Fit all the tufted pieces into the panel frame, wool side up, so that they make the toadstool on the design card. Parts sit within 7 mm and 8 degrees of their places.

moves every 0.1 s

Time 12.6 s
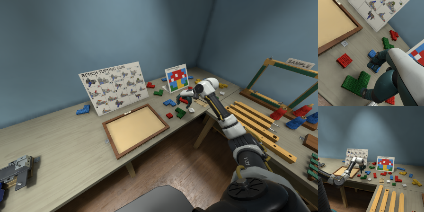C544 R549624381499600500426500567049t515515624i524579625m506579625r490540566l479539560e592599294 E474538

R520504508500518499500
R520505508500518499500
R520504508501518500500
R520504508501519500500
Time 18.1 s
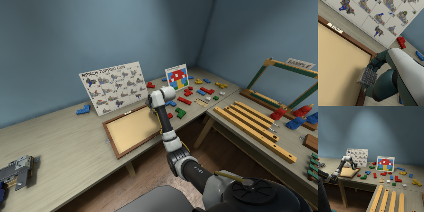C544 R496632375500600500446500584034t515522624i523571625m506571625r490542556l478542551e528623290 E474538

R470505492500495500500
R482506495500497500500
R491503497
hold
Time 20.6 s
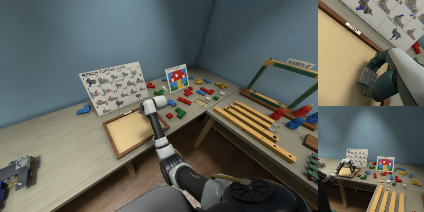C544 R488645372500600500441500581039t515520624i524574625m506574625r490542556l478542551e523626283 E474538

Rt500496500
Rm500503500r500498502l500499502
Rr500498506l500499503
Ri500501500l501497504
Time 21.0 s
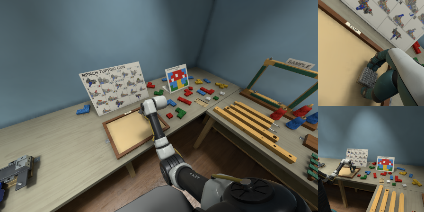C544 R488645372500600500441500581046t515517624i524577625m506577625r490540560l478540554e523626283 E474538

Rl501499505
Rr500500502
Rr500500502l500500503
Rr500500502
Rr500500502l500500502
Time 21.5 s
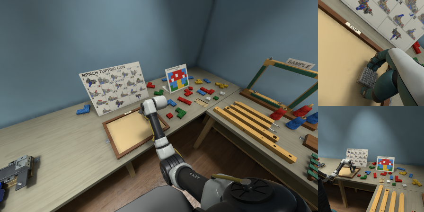C544 R488645372500600500441500581046t515516624i524577625m506578625r490540565l478539559e523626283 E474538

Rr500500502
R499497499r500500502
R500490499
R501480499t500498500i500501500m500501500
R506470500
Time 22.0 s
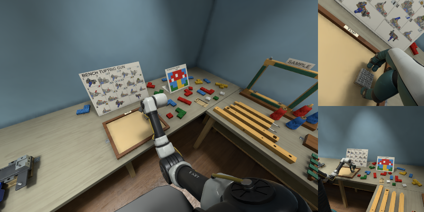C544 R489640372500600500441500581047t515516624i524578625m506578625r490540566l478539560e523625284 E474538

R514466501t500499500i500501500m500501500
R528473502
R542482504500501500500
R551494505
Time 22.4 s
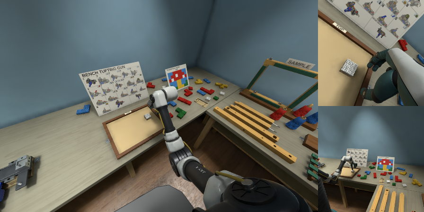C544 R503630374500600500442500581049t515515624i524578625m506579625r490540566l478539560e533624290 E474538

R553501506
R552504506
R548504505
R537503503
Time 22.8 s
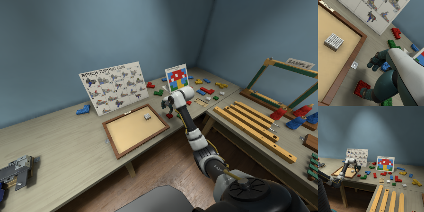C544 R524633377500600500442500581049t515515624i524578625m506579625r490540566l478539560e559622292 E474538

R524501502
R511499501
hold
hold
hold
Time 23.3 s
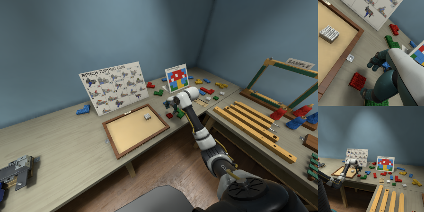C544 R528633377500600500442500581049t515515624i524578625m506579625r490540566l478539560e568619291 E474538

R500506499500501500500
R500513499
R499517499500501500500
R499516499
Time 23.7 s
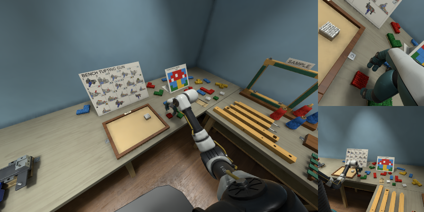C544 R528638377500600499443500582049t515515624i524578625m506579625r490540566l478539560e567621289 E474538

R499509499
hold
hold
R499503498
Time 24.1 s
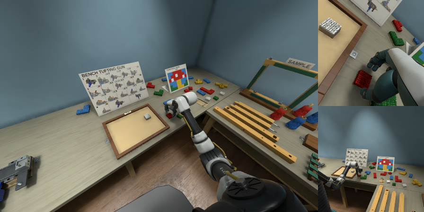C544 R528641377500600499443500582049t515515624i524578625m506579625r490540566l478539560e567622288 E474538

R499508499
R499511499
R499511499t500505500i500495500m500495500
R499507498
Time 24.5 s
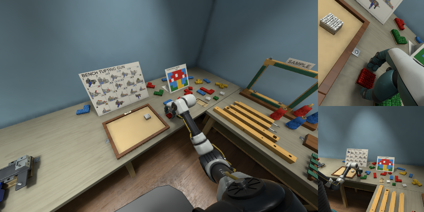C544 R528646378500600499443500582047t515516624i524577625m506578625r490540566l478539560e566623287 E474538

R500503499t500505500i500495500m500495500
R500500499501501500500t500504500i500495500m500495500
Rt500504500i500495500m500495500
R499499499500500500500t500499500i500498500m500499500
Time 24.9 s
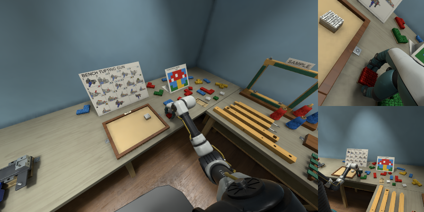C544 R528647377500600500444500583036t515520625i524571626m506572626r490540566l478539560e566624286 E474538

R500498499t501506499i500498500m500498499r500500499l501500499
R500491499t501513498i499496499m500495498r500500497l501500497
R499483499t502517496i499494498m500493497
R497473499i499493498r500500497
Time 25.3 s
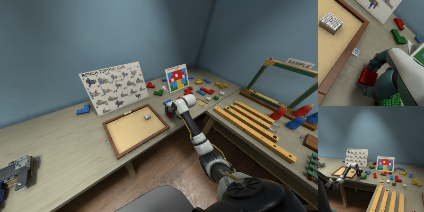C544 R528644378500600500444500583034t515522624i524571625m506571625r490540564l479539557e566623287 E474538

R493467499t501516496i499491498m500491497r500500497l500500498
R480469499m500491498l500500498
R466478499500499500500r500500497l501501498
R456487500r500500497l501501498
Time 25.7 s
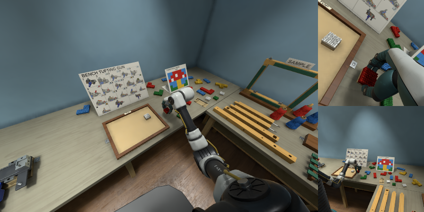C544 R520633378499600500443500582034t515522624i524571625m507571625r490540561l479540555e557622292 E474538

R452495501500499499500
R452500500500499500500r500501497l500500498
R458502500500498500500
R470505500
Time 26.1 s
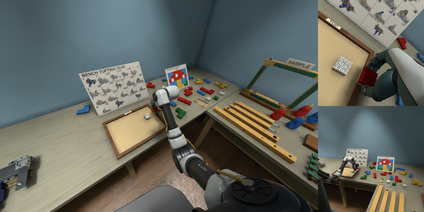C544 R501633378500600499442500581034t515522624i524571625m507571625r490541557l479540552e534622293 E474538

R481506499r499501499l500501499
R492503499501500500500
R498500499
Rr500502499l500501499
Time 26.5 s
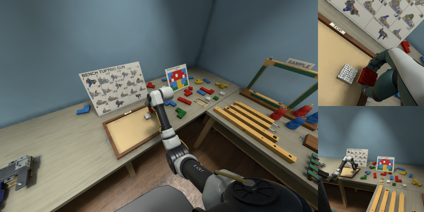C544 R496635378500600500441500581034t515522624i524571625m507571625r490541557l478541552e529622292 E474538

hold
R499499499
R500503498
R501507498
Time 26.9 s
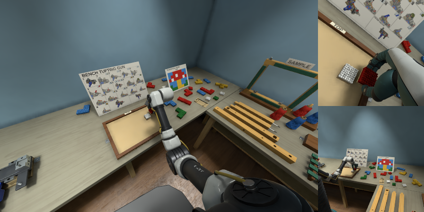C544 R496636378500600500441500581034t515522624i524571625m507571625r490543556l478542551e529623291 E474538

R501505498
hold
hold
hold
R500501499
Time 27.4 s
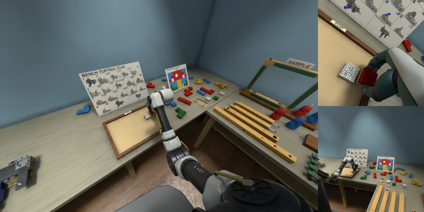C544 R496638378500600500441500581034t515522624i524571625m507571625r490543556l478542551e530623290 E474538

R500504499
R500506499
R499505499
R499504499
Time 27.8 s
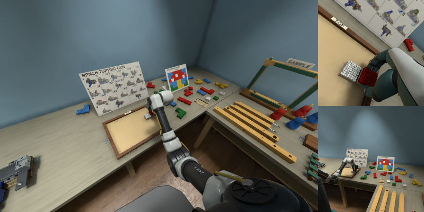C544 R496641378500600500441500581034t515522624i524571625m507571625r490543556l478542551e530624290 E474538

R498503498
R498503498
R499504499
R500505499
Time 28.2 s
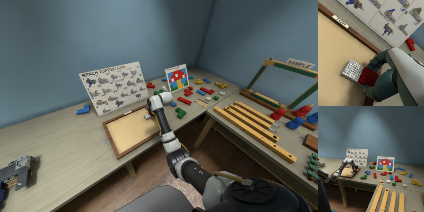C544 R496643378500600500441500581034t515522624i524571625m507571625r490543556l478542551e530624289 E474538

R501506499t500516497i500492499
R500504499
R500501499t500512498i500494499m499494498
Rt500504499i499498499m500498499
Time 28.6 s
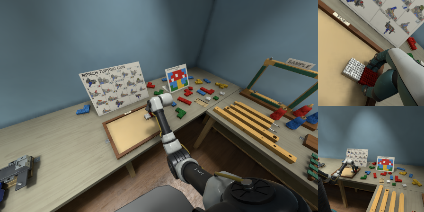C544 R496645378500600500441500581034t514521624i524570625m506571625r490543556l478542551e531625288 E474538

R500499499t501499500i499502500m500501500
Rt501497500i499504500m500503500
Rt501496500i500505500m500505500
Rt500495500i500505500m500506500r500498504l501498502
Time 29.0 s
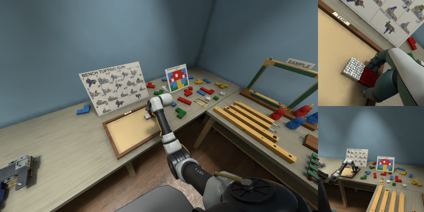C544 R496645378500600500441500581043t515518624i524575625m506575625r490543556l478542551e531625288 E474538

Rt500497500m500504500r500499503l500499503
Rr500498507l501498506
Rr500500504l500499503
Rr500500504l501498503
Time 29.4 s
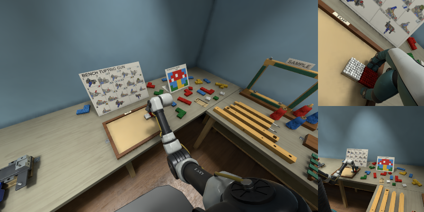C544 R496645378500600500441500581047t515515624i524577625m506578625r490541562l478540556e531625288 E474538

Rr500500502l501499503
Rr500500502
Rr500500502
R499497499
R499491499r500499501l500500501
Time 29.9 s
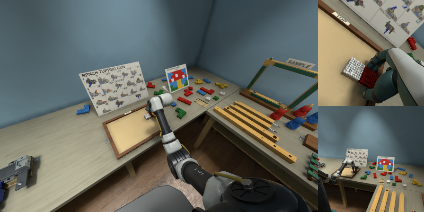C544 R496645378500600500441500581047t515515624i524577625m506578625r490541565l479539559e531625288 E474538

R500482499t500494500i500506500m500506500
R503472501t500483500i500518500m500518500
R506466505t500480500i500520500m500520500
R515468513500499500500t500486500
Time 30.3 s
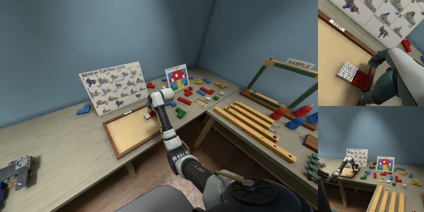C544 R497635379500600500441500581078t515501625i524593626m507594626r490540566l479539560e531622292 E474538

R524477521
R532488528
R536497532500499500500
R538502533
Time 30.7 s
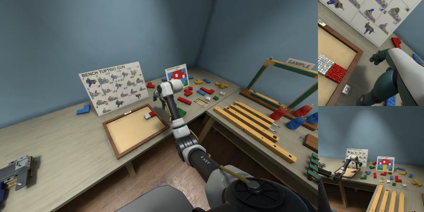C544 R510630391500600499440500580089t515495625i524598625m507599625r490540566l479539560e541615302 E474538

R538503533
R537504532501499500500
R536506532
R532511528
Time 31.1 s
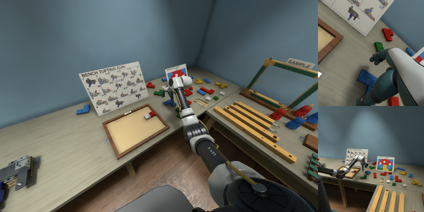C544 R526633406500600499439500579089t515495625i524598625m507599625r490540566l479539560e548604311 E474538

R526516523
R516517513
R507514505
R501508500
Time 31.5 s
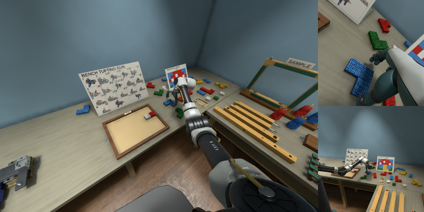C544 R534640413500600500439500579089t515495625i524598625m507599625r490540566l479539560e548597315 E474538

hold
R499498498500499500500
hold
hold
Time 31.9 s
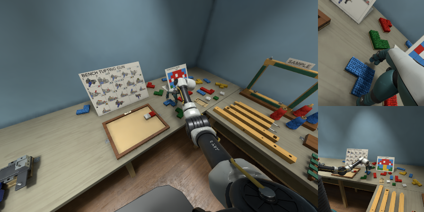C544 R534641413500600500438500579089t515495625i524598625m507599625r490540566l479539560e548597316 E474538

R499503498
R499507497
R499510497
R500509497t500504500i500495500m500495500
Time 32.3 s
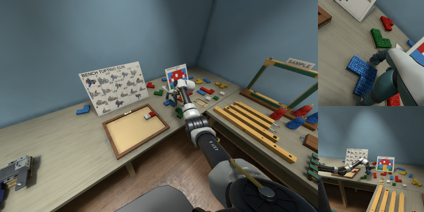C544 R534644412500600500438500579089t515495625i524598625m507599625r490540566l479539560e548597315 E474538

R500506498
R499503498t500504500i500496500m500495500
Rt500504500i500496500m500495500
Rt500504500i500496500m500495500
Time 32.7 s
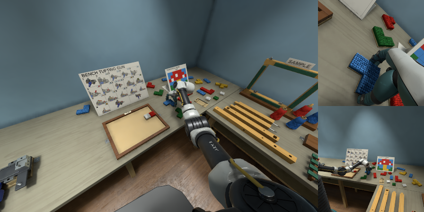C544 R534647412500600500438500579078t515500625i523593626m506593625r490540566l479539560e548598315 E474538

R500498498t500504500i500496500m500495500
Rt500503500i500499500m500499500
R500497498t500509501i500497501m500497500r500500498l500501498
R500494498t500516501i500494501m500494500r500500497l501500497
R500487498t500517500i500492500m500493499r500500497l501500497
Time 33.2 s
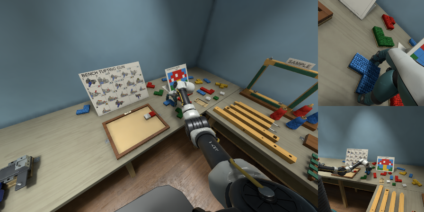C544 R534646412500600500438500579075t515502625i524591626m507591625r490540564l479539558e548598315 E474538

R500479498m500491499r500500497l501500497
R499471496500497500500t501515500i499492500r500500497
R498467492500493500500r500500497l500500498
R498473488500489500500m499492500r500500497l500500498
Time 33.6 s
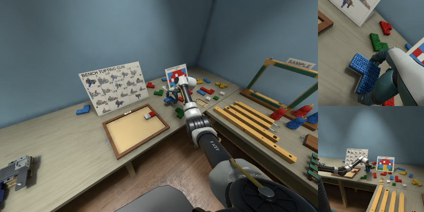C544 R534638412500600500436500577074t515502624i524591625m507591625r490540561l479539555e550597315 E474538

R497484485500485500500
R497492483500482500500r500501497l500501498
R497495483500481500500
R497497482500481500500
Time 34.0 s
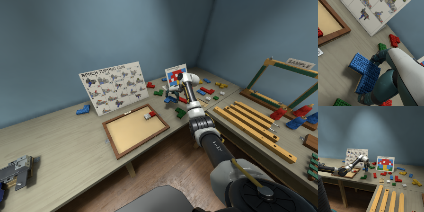C544 R533632405500600500418500557074t515502624i523591625m506591625r490541557l479540552e553597315 E474538

R496498482500481500500r499501499l500501499
R496498482500481501500
R497498484500482501500
R498498487500487500500r500502499l500501499
